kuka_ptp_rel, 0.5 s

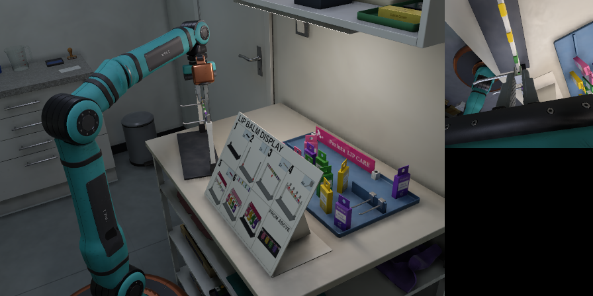R joints -23 -4 90 -7 101 136, 552 176 244, -7 -16 -99, 91 -41 0, 12. Base. Camera -135 -1032 809, 46 74 -49, 82 -56 -8

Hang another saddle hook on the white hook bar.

PTP_REL {A1 0.02, A2 -0.10, A3 1.25, A4 0.02, A5 -1.14, A6 0.12}
GRIP(0.1)
